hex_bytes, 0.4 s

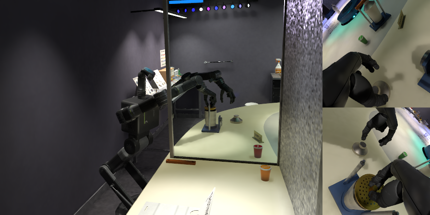R 331 480 2025, 2 100 4, 97 -3 23, 7, tips 15 33 124, 24 54 126, 6 56 125, -11 43 56, -22 41 51. L 475 481 2125, 0 100 0, -75 0 66, 62, tips 15 -8 125, 23 -85 126, 6 -85 125, -10 -40 66, -22 -39 60. Base. Camera 663, -1 23 97, 100 5 0

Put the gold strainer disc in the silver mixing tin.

7E78088C5800800800FFF80080080080080080080080080080080080080080080080080080080080080059F800800800800800800800800800800800800800800800800800800
